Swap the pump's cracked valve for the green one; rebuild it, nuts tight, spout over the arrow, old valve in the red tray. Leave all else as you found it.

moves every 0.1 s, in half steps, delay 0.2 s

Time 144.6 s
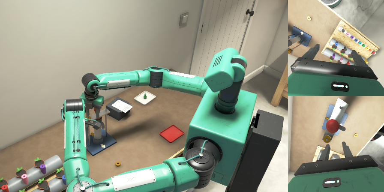C537 R454769557501600500593499463042e538731595 L450752483500600500459500409110e472710393

R486484514501528502500
R497492508501512502500
hold
hold
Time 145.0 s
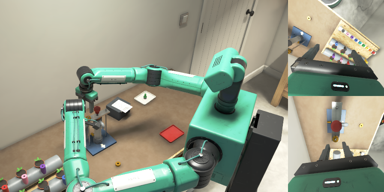C537 R450765561500600500581500441042e536729593 L450752483500600500459500409110e472710393

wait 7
R504498500
hold
hold
hold
R503520503500516500500
R503544503498530501500
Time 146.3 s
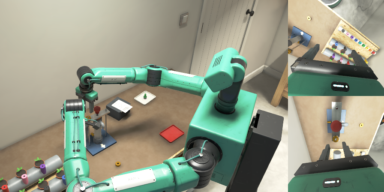C537 R450765561500600500581500441042e536729593 L450752483500600500459501409110e472710393

R505560502499530503500
R505562502499522503500
R505552502500512500500
R504534500500504500500
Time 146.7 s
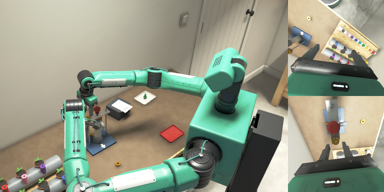C537 R450776561499600499568500427042e538735594 L450752483500600500459501409110e472710393

R504514499
R503504501
hold
R503498501500500500460
